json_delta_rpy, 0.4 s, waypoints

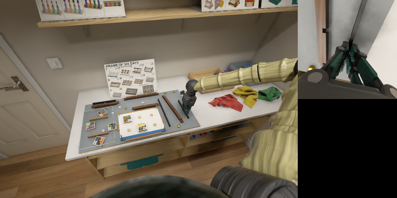R 600 -548 907, 0 0 -100, -18 -98 0, 7. Base. Head -24 44. Camera 126 -37 1650, 66 -29 -70, -41 -91 0

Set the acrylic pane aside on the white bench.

{"arm": {"position": {"x": -0.4, "y": 0.2, "z": -10.1}, "rotation": {"roll": 0.0, "pitch": 0.4, "yaw": 0.1}, "grip": 0.00}, "head": {"pan": 0.1, "tilt": 0.0}}
